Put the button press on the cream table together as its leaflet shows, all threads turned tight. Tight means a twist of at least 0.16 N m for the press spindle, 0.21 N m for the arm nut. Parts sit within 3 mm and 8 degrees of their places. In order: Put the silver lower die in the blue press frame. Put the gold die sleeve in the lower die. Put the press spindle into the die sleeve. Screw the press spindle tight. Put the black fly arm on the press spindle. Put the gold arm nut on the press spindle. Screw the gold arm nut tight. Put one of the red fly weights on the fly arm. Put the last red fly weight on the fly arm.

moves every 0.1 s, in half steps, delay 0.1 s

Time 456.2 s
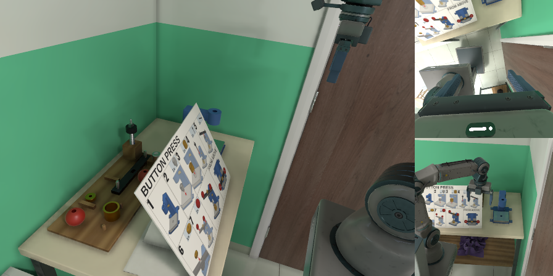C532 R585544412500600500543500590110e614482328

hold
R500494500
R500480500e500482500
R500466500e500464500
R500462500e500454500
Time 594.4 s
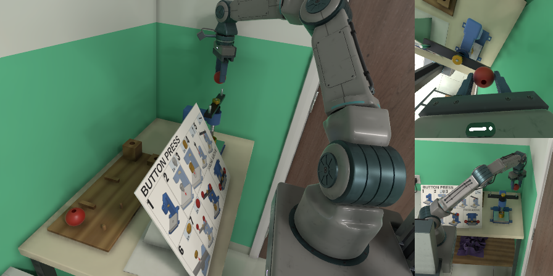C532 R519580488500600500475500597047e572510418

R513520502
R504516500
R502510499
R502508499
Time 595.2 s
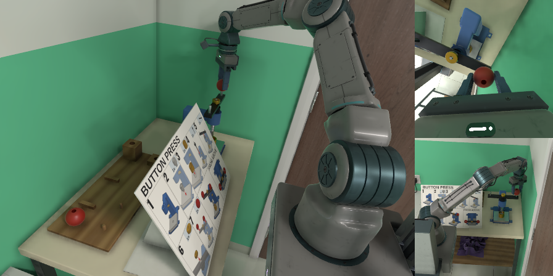C532 R522588489500600500475500597047e574511419

R499518498
R500518500
R500518500
R499510498
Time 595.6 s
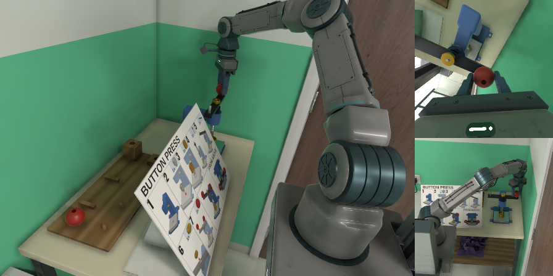C532 R523592489500600500475500597047e574513420

hold
hold
R499508498500500500513
hold
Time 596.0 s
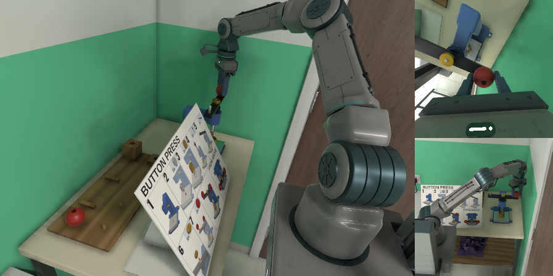C532 R523593489500600500475500597049e574513420

hold
hold
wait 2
R500478500500500500503
R499454498
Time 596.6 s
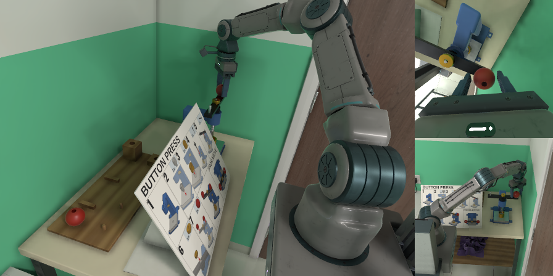C532 R522594489500600500475500597060e574513420

R490426490500498500500e498480483
R476416477e493476479
R454428457500496500500
R433452436500494500500
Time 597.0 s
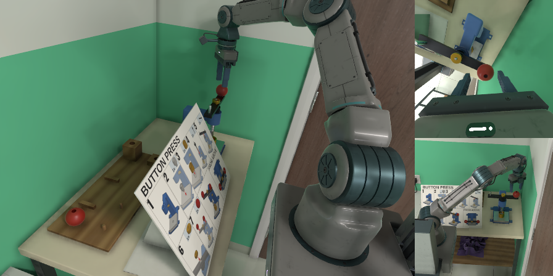C532 R521583488500600500474500597063e573509417

R420478425499494498500
R419494423500494500500
R420506420500494500500
R424514419500494500500
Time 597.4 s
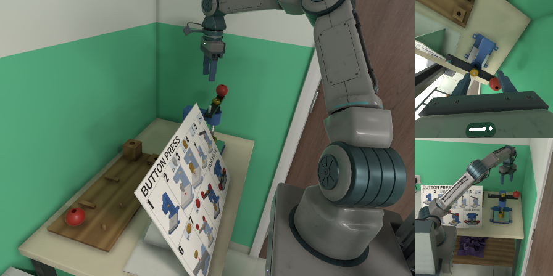C532 R508574474500600500471500596063e568503411

R426522418500494500500e472490486
R428528418498494501500
R430534417498494501500
R432538416500494500500
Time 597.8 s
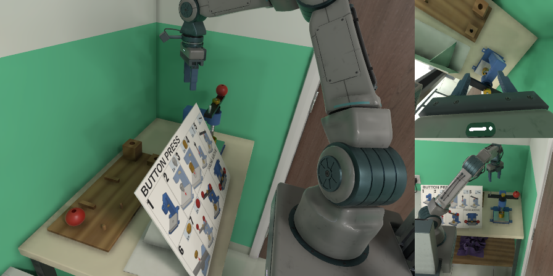C532 R492578457500600501466500594063e561500407

R434542416500494500500
R437544418500494500500
R437546418500494500500
R437548418499494503500
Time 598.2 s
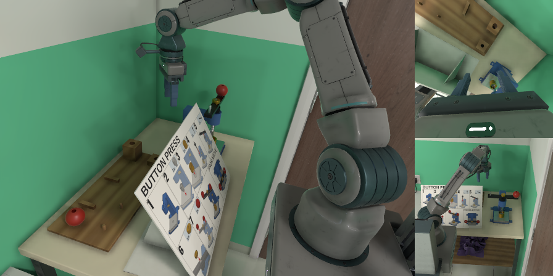C532 R477587438501600500462500592063e553500404

R439550417499494503500e455516497
R442548418500494500500e452520496
R442548418500492500500
R439550417
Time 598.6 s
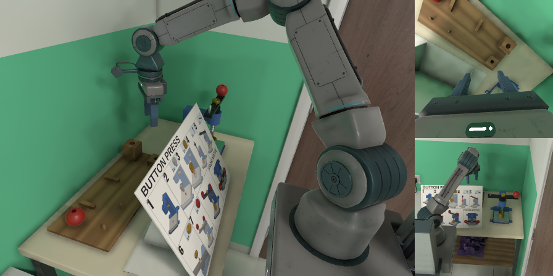C532 R464597421500600500458500591063e543503403

R441550416500494500500
R441548416500494500500
R441548416501494502500
R442548415501494502500
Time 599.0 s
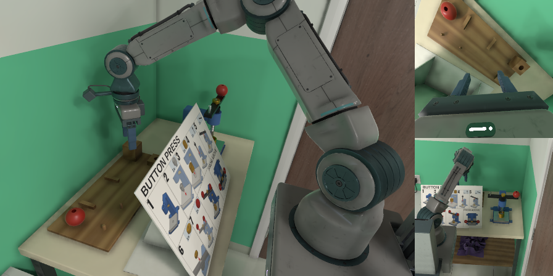C532 R452608403501600500454500589063e530508399

R442548415500494500500
R442546415500494500500e438542474
R441548413499494503500
R442546415499494503500
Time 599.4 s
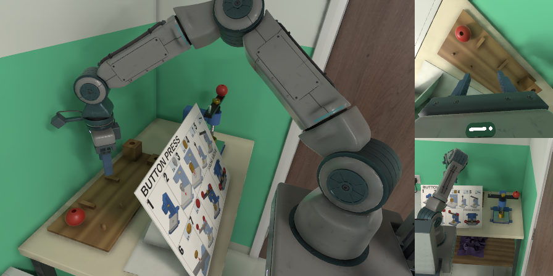C532 R440617386501600500451500587063e517515393

R446544418500494500500
R451540427500494500500
R463530445
R476518465
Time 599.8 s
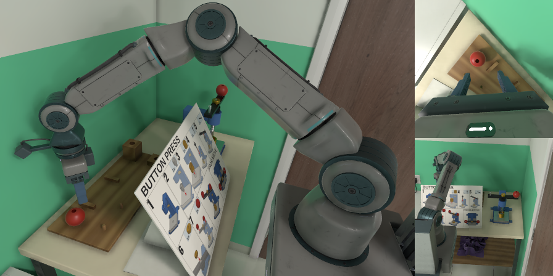C532 R429627369501600500447500585063e504525385

R489508483
hold
hold
hold
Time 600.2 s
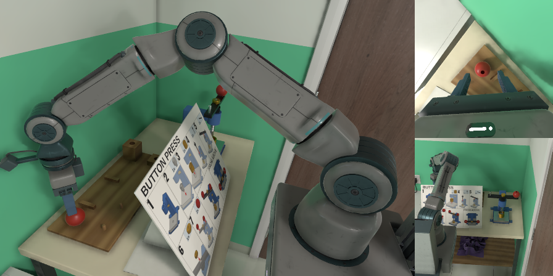C532 R426629364500600500447500584063e501528382

hold
hold
R504516498
R508534498
R508552498500498500500
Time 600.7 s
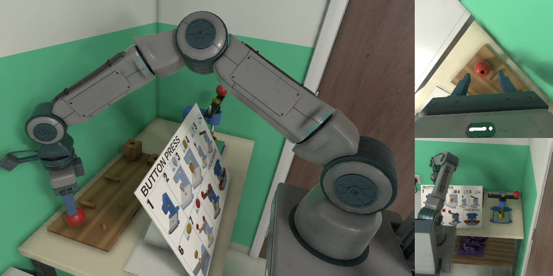C532 R427630364500600500447500585063e501528382

R504556500
R503550501
R500536500e491524505
R500518500
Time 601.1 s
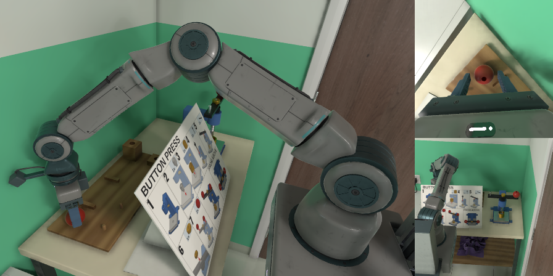C532 R428641364500600500446500584063e499533382

hold
hold
hold
R500500500500500500460
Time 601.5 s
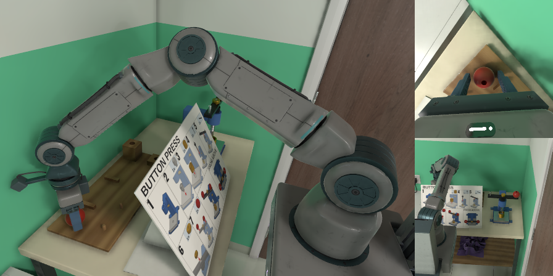C532 R428643364500600500446500584063e498535383

R500500500500500500460
R500500500500500500460
R500500500500500500490
R500488500500500500490
R500470500500500500490
